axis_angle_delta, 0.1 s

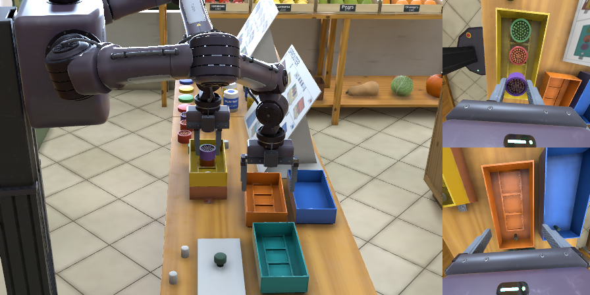R 515 -171 83, 1 0 -100, 98 -20 1, 110. L 388 -17 116, 0 0 -100, 99 -16 0, 42. Base. Camera 137 -1403 840, 18 87 -45, 98 -20 2

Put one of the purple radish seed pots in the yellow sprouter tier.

right position: 0.0 0.1 0.0
left position: 0.0 0.2 0.0; rotation: -0.98 0.14 0.15 0.1; gripper: 3.2
base: 0.0 0.0 0.0
